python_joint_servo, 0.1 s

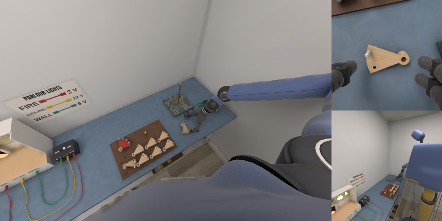R joints 66 68 -106 114 -37 -5 127, 549 -314 76, 8 44 -89, 100 -6 6, 93, tips 0 -58 177, 15 57 178, -15 57 178. Torso joints 929. Base. Head -14 54. Camera 125 -28 935, 56 -14 -81, -25 -97 0
arm.servo_j([1.145, 1.192, -1.847, 1.988, -0.641, -0.093, 2.222])
arm.gripper.move(0.093)
arm.move_thumb(0.000, -0.058, 0.177)
arm.move_index(0.015, 0.057, 0.178)
arm.move_middle(-0.015, 0.057, 0.178)
torso.move(0.929)
base.move(0.000, 0.000, 0.000)
head.move(-0.251, 0.948)

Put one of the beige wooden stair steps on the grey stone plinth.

arm.servo_j([1.118, 1.169, -1.847, 1.967, -0.612, -0.105, 2.210])
arm.gripper.move(0.090)
arm.move_thumb(0.000, -0.056, 0.177)
arm.move_index(0.015, 0.056, 0.178)
arm.move_middle(-0.015, 0.055, 0.178)
base.move(0.000, 0.000, -0.001)
